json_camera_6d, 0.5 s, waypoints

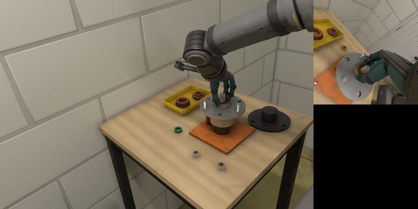R 187 -14 727, 12 85 51, 75 -41 51, 29, tips 13 19 104, 20 60 105, 5 60 105. Base. Camera 504, -12 -85 -51
{"arm": {"position": [0.187, -0.014, 0.727], "rotation": [-0.650, -0.323, 0.688, 0.751, -0.415, 0.514], "gripper": 0.029, "thumb": [0.013, 0.019, 0.104], "index": [0.020, 0.060, 0.105], "middle": [0.005, 0.060, 0.105]}, "base": [0.000, 0.000, 0.000]}

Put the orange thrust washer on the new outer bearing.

{"arm": {"position": [0.187, -0.014, 0.727], "rotation": [-0.650, -0.323, 0.688, 0.751, -0.415, 0.515], "gripper": 0.033, "thumb": [0.013, 0.016, 0.104], "index": [0.020, 0.063, 0.105], "middle": [0.005, 0.063, 0.105]}, "base": [0.000, 0.000, 0.000]}
